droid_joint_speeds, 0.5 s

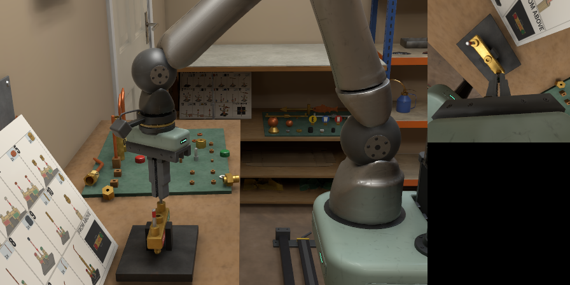R joints -3 13 18 116 -5 52 -37, 445 137 113, 0 0 -100, 87 -49 0, 4. Torso joints 477. Base. Camera 291 1065 549, 5 -94 -35, -100 -5 -2

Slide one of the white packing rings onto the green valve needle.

[0.00, 0.00, 0.00, 0.00, 0.00, 0.00, 0.00, 0.82, 0.000, 0.000, 0.000, 0.000]
